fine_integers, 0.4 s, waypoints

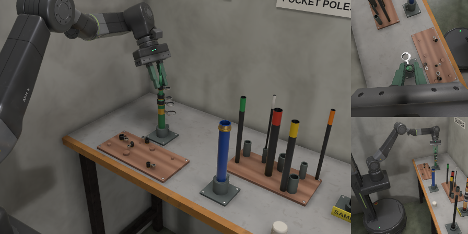R 708 -47 205, -19 -46 -87, -93 38 0, 19. Camera -174 -658 691, 74 46 -49, 53 -85 0
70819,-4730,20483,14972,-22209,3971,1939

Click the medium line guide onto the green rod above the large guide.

70748,-4768,18585,14705,-22388,3906,45
